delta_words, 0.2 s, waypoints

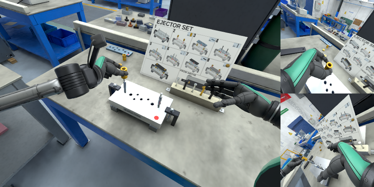R 244 290 283, -96 19 19, 21 13 97, 96, tips 15 -12 123, 21 106 124, 4 106 125, -13 107 122, -28 104 102. L -55 296 391, 69 58 43, 52 0 -85, 9, tips 16 -30 124, 16 -64 125, 7 -45 62, -10 -43 56, -22 -42 51. Base. Head -15 39. Camera 480, 3 73 68, 100 -4 0

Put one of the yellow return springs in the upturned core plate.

R right 0 L left 1 down 22 away 1 close 9t503483495i502516495m500500500r500500500l501501501 E500499
